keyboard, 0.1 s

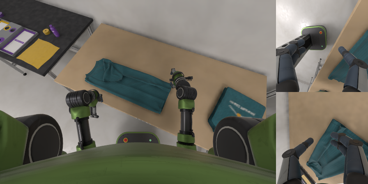R 232 717 420, 1 85 53, 16 52 -84, 45, tips 0 -32 145, 12 31 146, -12 30 147. L -243 727 217, 0 98 -17, 18 17 97, 89, tips 0 54 146, 12 -53 147, -12 -53 147. Base. Head 0 66. Camera 880, 0 91 41, 100 0 0

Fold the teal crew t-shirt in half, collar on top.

B -8 -25 2.7
